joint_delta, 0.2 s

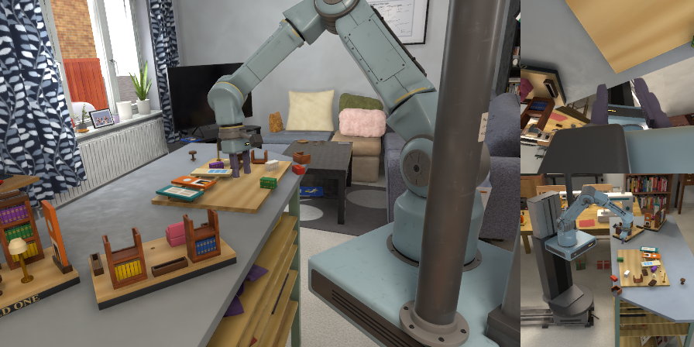R joints 9 40 46 107 -46 62 13, 486 190 109, -13 1 -99, 35 -94 -6, 35. Torso joints 562. Camera -281 599 393, 80 -50 -32, -54 -84 -4

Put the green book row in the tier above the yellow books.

R563503506511462476436500
